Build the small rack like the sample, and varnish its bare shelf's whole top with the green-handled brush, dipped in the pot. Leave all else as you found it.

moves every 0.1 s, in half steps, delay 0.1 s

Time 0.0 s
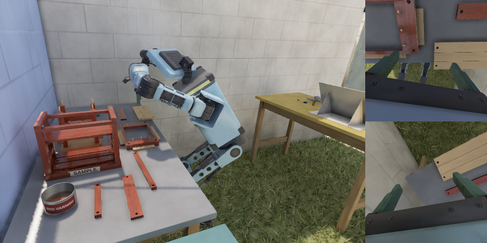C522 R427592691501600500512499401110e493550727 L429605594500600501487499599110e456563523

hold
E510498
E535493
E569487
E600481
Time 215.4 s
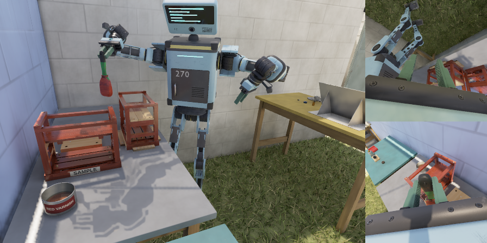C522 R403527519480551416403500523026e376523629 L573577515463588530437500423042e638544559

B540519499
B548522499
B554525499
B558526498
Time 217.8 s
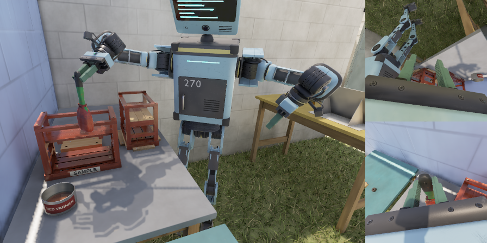C522 R409541433459552425412500548026e394524544 L586577440463588531436500423042e651544483

R463574433500544500500
R463574435500542500500
R463574435500542500500e568522409
R464572437502542500500e580524408
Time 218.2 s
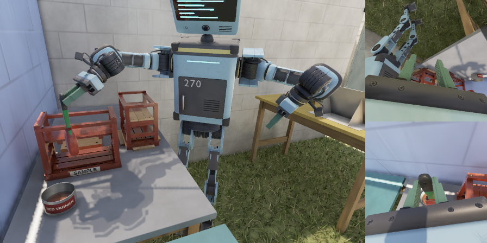C522 R401557419437552442432501573026e404529524 L586577440463588531436500423042e651544483

R470560446500536502500
R477554456500528502500
R480544462500526500500
R482538469500522500500
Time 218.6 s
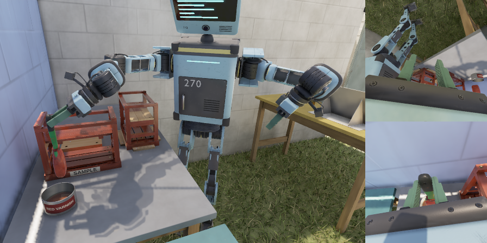C522 R395569407424551459453500588026e421535507 L586577439463588531436500423042e651544483

R487532474500518500500
R490518486 L500500500
hold
R498498500500500500500
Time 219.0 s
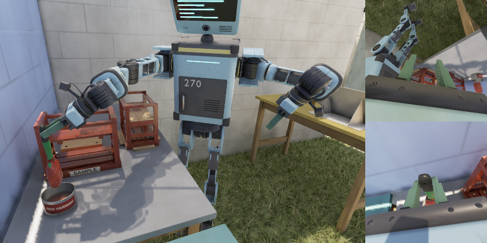C522 R392574402420551468462500593026e438541497 L586577439463587531436500423042e651544483

hold
hold
hold
hold
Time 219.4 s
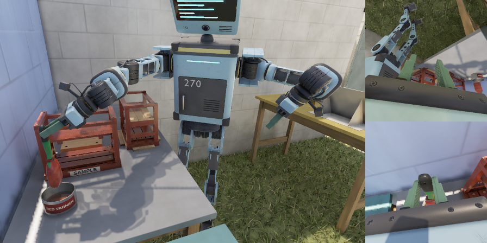C522 R392574402420551468462500593026e438541497 L586577440463587531436500423042e651544483

R508514492500502498500
R518530483
R519544487502500500500
R508548498e572532484
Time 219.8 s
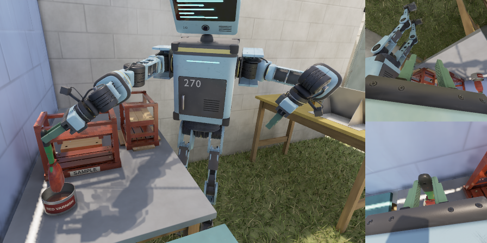C522 R395578400421552468463501593026e446543494 L586577440463588531436500423042e651544483

R499538504e548526492
Re520512497
hold
R502500500
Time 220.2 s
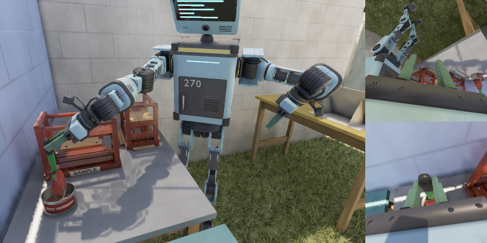C522 R395584400421552468463500593026e456548492 L586577440463588531436500423042e651544483

hold
hold
hold
R500504500e508502498 L500502500
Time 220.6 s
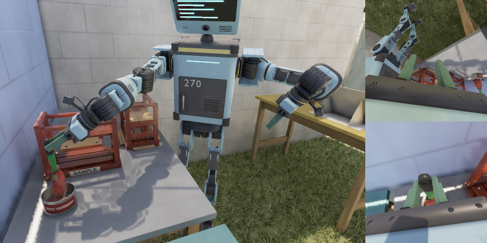C522 R395585400421552468463500593026e456548492 L586577440463587531436500423042e651544483

R500508500e525508492 L500506500
Re527510491 L500506500
Re513502495
R500492500e501496498 L500496500
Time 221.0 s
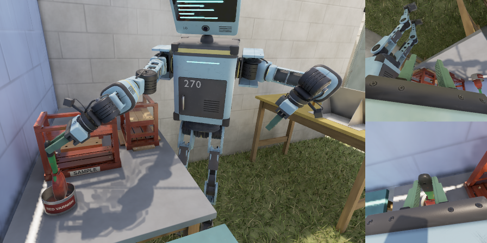C522 R395586400421552468463500593026e459550491 L586578440463587532436500423042e651545483

Re500500500
Re500502498
Re500500498
Re500500498
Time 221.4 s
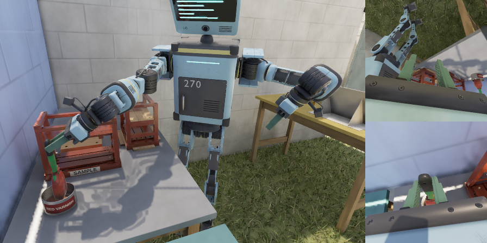C522 R395585400421552468463500593026e460549491 L586578440463587531436500423042e651545483

Re500500498
R500494500
R500480500
R500468498
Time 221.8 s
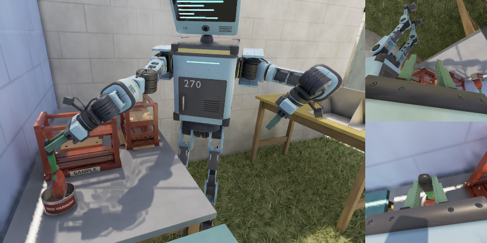C522 R395584400421552468463500593026e460549491 L586578440463587531436500423042e651545483

R500468498500502500500
R500476498
R500488500
R500496500
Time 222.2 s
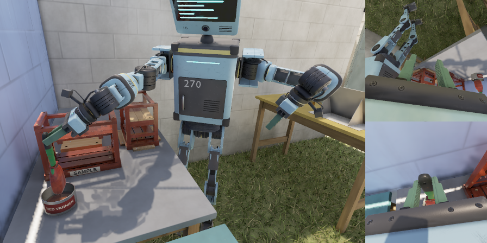C522 R395579400420552469464500593026e458545491 L586578440463587531436500423042e651545483

hold
hold
hold
hold
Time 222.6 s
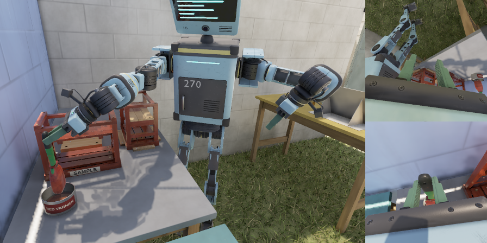C522 R395578400420552469464500593026e459545491 L586578440463587531436500423042e651545483

hold
R500498498
hold
R500494498e467494506
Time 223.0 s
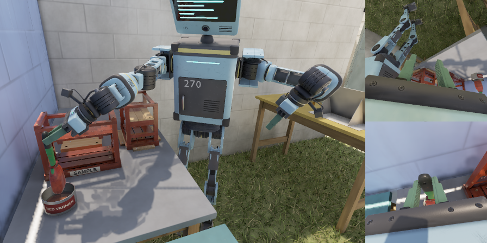C522 R395578399420552469464500593026e458545491 L586578440463587531436500423042e651545483

R501490498e452490508
R500488500e453490510
R500492502e467494508
R500492500e481496505
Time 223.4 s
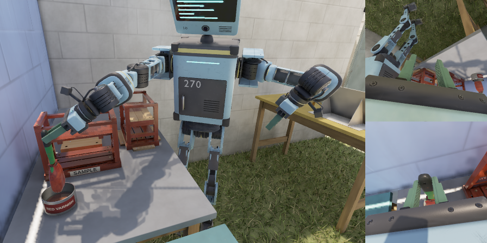C522 R395577399420552469464500593026e450544492 L586578440463587531436500423042e651545483

Re492498502
Re498502500
Re500500502
hold
